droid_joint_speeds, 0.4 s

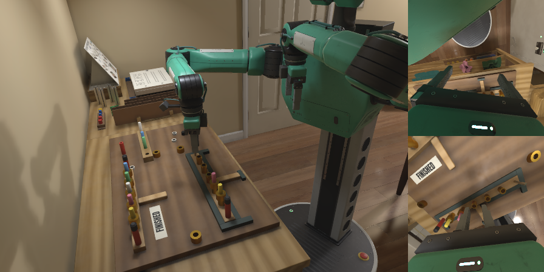R joints 96 43 -91 108 -85 92 106, 555 -185 181, 1 0 -100, -66 -75 -1, 28. L joints 113 7 -76 129 119 -88 82, 247 -38 294, -1 0 -100, 67 74 -1, 110. Torso joints 623. Base. Camera 1006 484 678, -51 -70 -50, -78 62 -8

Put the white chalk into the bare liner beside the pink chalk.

[-0.03, 0.58, 0.07, 0.04, -0.03, 0.09, -1.99, 0.75, 0.00, 0.00, -0.01, 0.00, -0.01, 0.00, 0.00, 0.00, 0.003, 0.000, 0.000, 0.000]
